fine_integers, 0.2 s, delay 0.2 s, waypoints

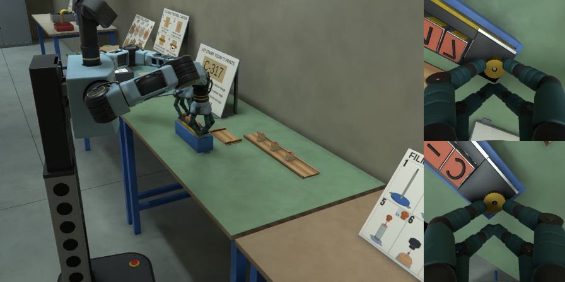R 457 39 97, 0 0 -100, 86 -52 0, 16, tips 18 -16 130, 19 17 130, -19 4 130, -19 -6 130. L 441 254 97, 0 0 -100, -69 73 0, 16, tips 19 16 130, 19 -16 130, -19 -5 130, -19 4 130. Base. Camera 57 -1566 826, 24 87 -42, 96 -27 0
45745,3889,9749,-27335,-15391,13,1601,1781,-1555,12954,1857,1666,13011,-1857,388,13036,-1857,-553,13022,44059,25381,9680,11603,-29176,15,1602,1927,1602,12966,1857,-1620,13014,-1857,-519,13000,-1857,422,12999,0,0,0

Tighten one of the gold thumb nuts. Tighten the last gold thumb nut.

45864,4067,9662,-27390,-15287,44,976,1783,-1667,12958,1857,1771,13015,-1857,495,13039,-1857,-660,13027,44221,25526,9552,11492,-29230,17,984,1876,1716,12975,1857,-1731,13019,-1857,-625,13005,-1857,530,13005,-23,41,12
